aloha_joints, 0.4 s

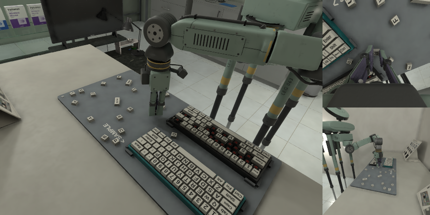R joints -55 108 84 117 -109 -87 -37, 646 -42 49, 0 0 -100, -43 -90 0, 15. Torso joints 618. Camera 949 334 440, -51 -59 -62, -79 60 8
[-0.967, 1.894, 1.467, 2.045, -1.903, -1.515, -0.637, 0.13, 0.618]

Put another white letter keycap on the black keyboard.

[-1.143, 1.900, 1.387, 2.097, -1.943, -1.558, -1.041, 0.11, 0.618]
